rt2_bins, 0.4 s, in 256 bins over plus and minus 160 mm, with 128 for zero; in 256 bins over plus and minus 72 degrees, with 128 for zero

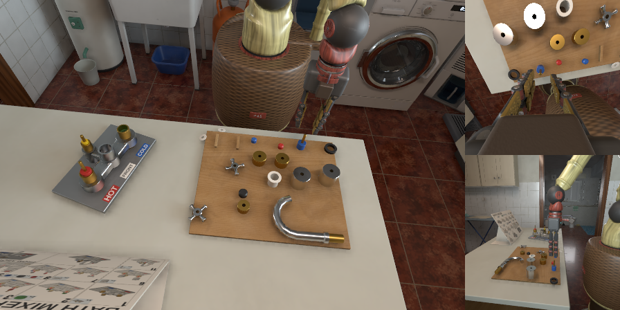R 395 119 121, 0 -1 -100, -19 -98 1, 36. Camera 952 -96 686, -60 1 -80, -5 100 5

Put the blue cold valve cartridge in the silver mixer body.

0 128 133 118 128 128 128 186
